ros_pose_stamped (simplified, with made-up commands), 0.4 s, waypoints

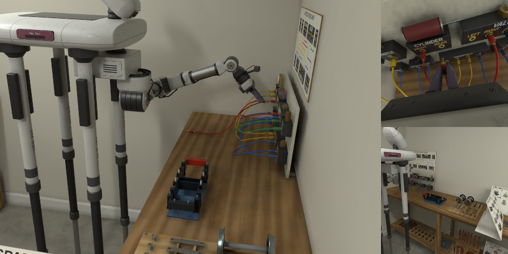R 750 383 212, 69 0 -72, -1 -100 -1, 12. Base. Camera 668 -1312 717, -14 92 -37, 99 16 4
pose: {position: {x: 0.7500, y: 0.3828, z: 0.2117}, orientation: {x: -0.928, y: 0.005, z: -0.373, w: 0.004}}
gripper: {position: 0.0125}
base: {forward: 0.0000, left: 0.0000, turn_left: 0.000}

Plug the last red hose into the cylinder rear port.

pose: {position: {x: 0.7789, y: 0.3796, z: 0.1978}, orientation: {x: -0.927, y: 0.005, z: -0.374, w: 0.005}}
gripper: {position: 0.0001}
base: {forward: -0.0005, left: 0.0000, turn_left: 0.000}
